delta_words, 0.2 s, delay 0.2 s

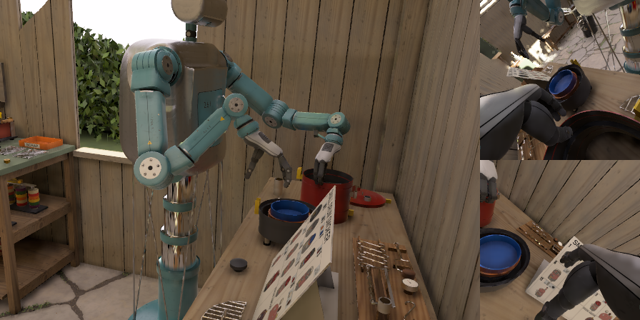R 98 346 1042, 0 100 0, 94 0 -35, 96, tips 15 -12 123, 21 106 124, 4 106 125. L 318 433 1325, 0 100 0, 49 0 87, 23, tips 15 -28 124, 21 -66 126, 4 -66 125. Base. Camera 1401, 2 27 96, 100 -6 0

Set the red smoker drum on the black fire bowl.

R right 0 L down 23 tipaway 0 open 1t500500500i500500500m500500500 B500500500
